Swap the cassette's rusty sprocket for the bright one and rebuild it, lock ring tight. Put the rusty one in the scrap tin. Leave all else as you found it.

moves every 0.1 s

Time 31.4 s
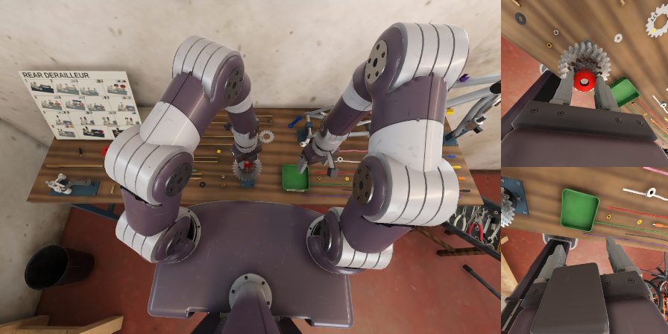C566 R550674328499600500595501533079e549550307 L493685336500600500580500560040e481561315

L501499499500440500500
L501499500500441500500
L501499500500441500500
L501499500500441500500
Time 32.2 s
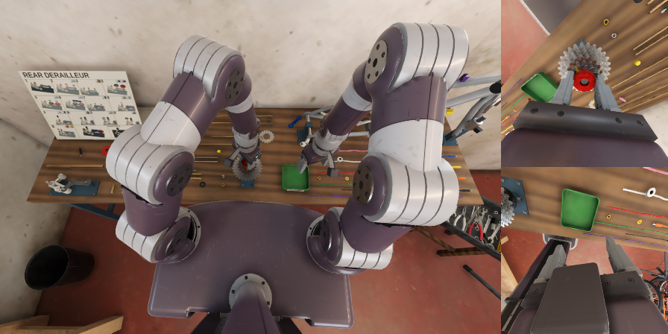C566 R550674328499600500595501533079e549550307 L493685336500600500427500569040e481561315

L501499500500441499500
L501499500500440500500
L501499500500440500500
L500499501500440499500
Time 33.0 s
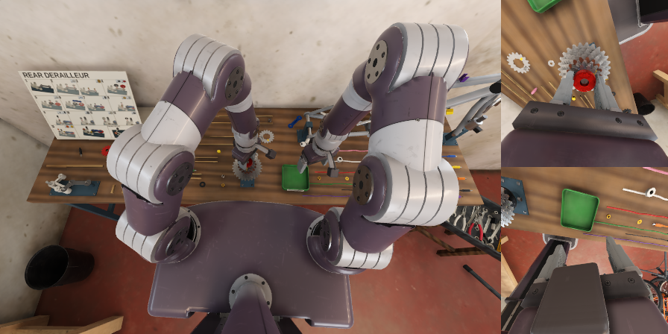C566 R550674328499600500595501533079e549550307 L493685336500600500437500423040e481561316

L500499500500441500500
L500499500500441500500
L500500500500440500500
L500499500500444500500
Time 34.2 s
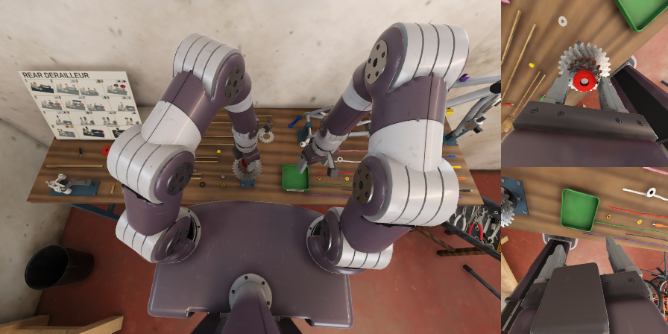C566 R550674328499600500595501533079e549550307 L493685336500600500549500413068e481561316

hold
hold
L499500499
L499505499
L500510499
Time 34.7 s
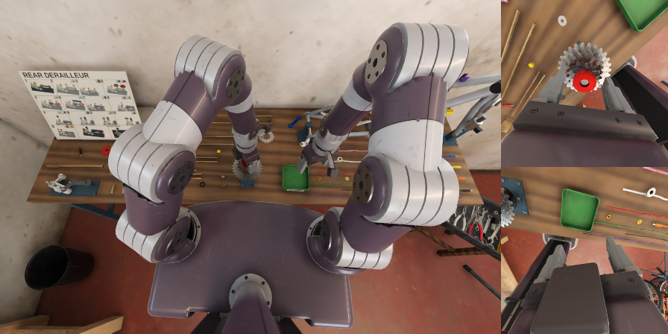C566 R550674328499600500595501533079e549550307 L493686336500600500549500413070e481562316

L500511499
L500509499
L499505499
hold
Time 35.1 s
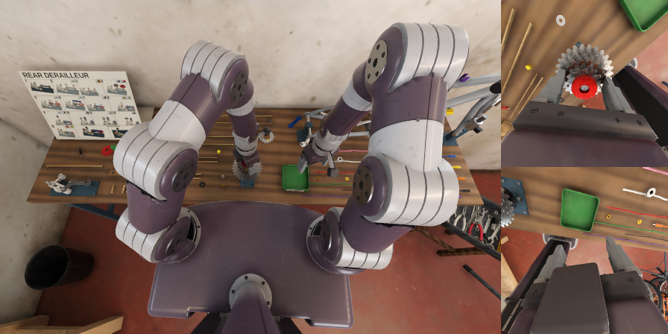C566 R550674328499600500595501533079e548550307 L493690336500600500549500413070e482565318

hold
hold
L500499499500500500460
L500500499500500500460
L500500499500500500460
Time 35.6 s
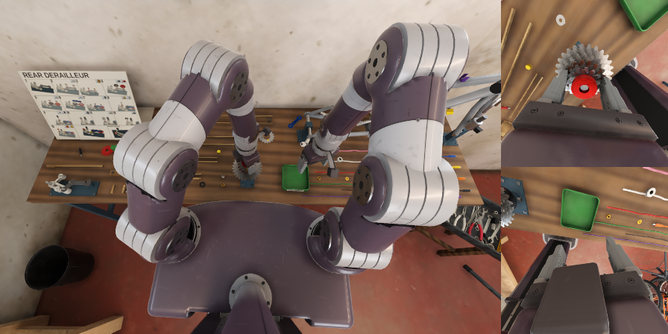C566 R550674328499600500595501533079e549550307 L493690336500600500549500413061e482565318

L499499499500500500490
L499500499500500500490
L499500499500500500490
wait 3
L500496499
R500499499501500499500 L500492499
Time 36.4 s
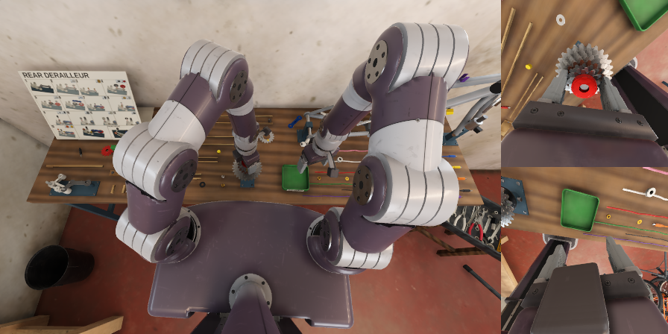C566 R550674328500600500595500533079e548550307 L493689336500600500549500413061e482565318

L499489499
L499487499
R499499499 L499485499
L497485499
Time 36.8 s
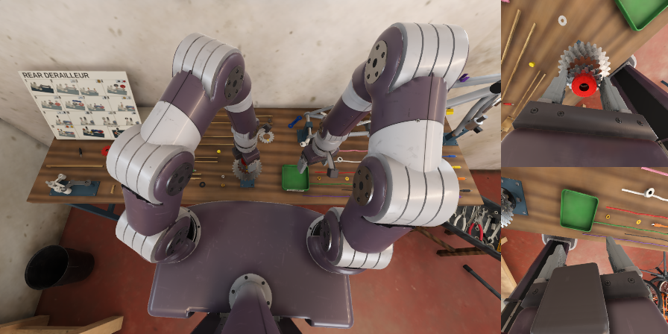C566 R550674328500600500595500533079e548550307 L493684336500600500549500413061e481561315

L488489500
L478493501
L469497501
R498499500 L465498502
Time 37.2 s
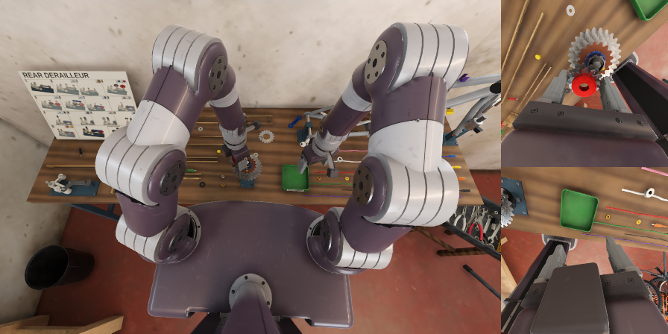C566 R550674328500600500595500533079e548550307 L483681336501600500548500413061e475557315

R490500500 L463499501
R479501502 L462499501
R464502504 L462500501
R451503506 L462500502
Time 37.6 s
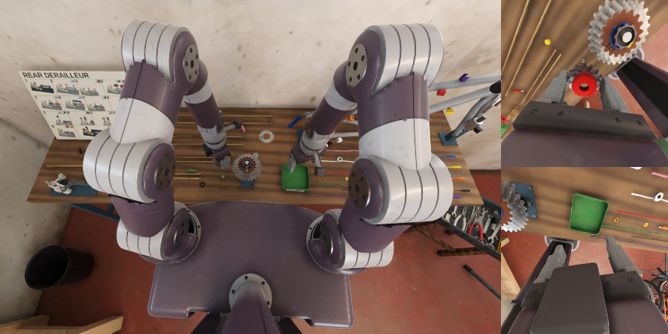C566 R539675330501600500595499533079e542551308 L468681337501600500548499413061e464556318

R445504507 L462499502
R444504507 L463499501
R443504507 L463499501
R444504507 L464499501
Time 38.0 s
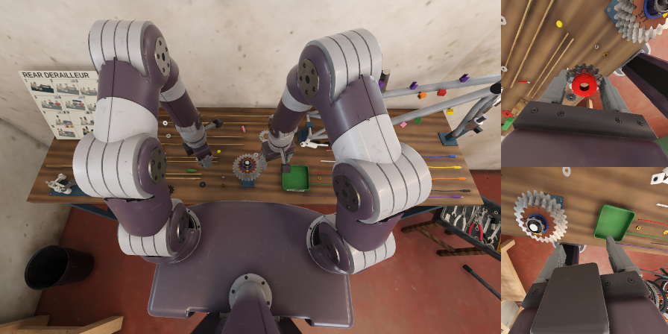C566 R519677333501600500595498533079e527554309 L454681338501600500548500413061e453556319

R444504507 L467499501
R446504506 L472500501
R457503505 L481499500
R472501503 L489499500
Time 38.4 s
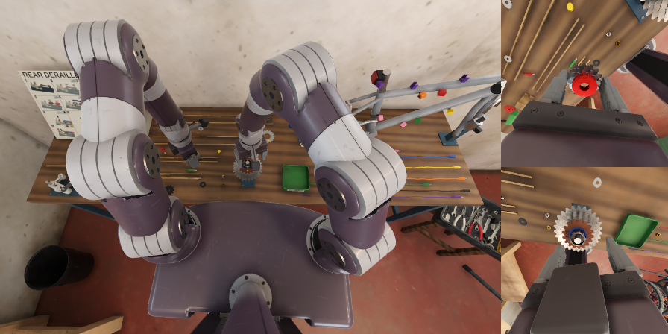C566 R497679336501600500594499533079e514559309 L443681339501600500549500413061e445556319

R487500501 L496499500
hold
R500499499 L501498499
R500499499
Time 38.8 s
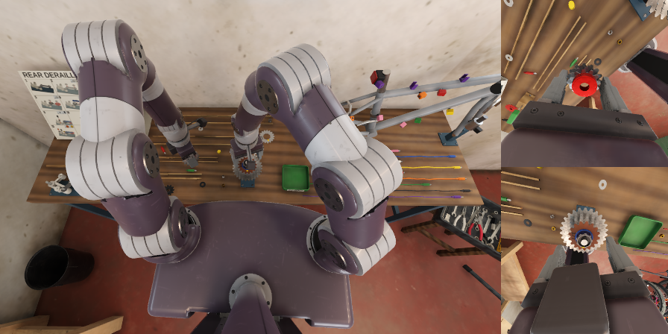C566 R494679336500600500595499533079e512560308 L441681339500600500549500413061e444557319

hold
hold
hold
R502499499 L502499499
hold
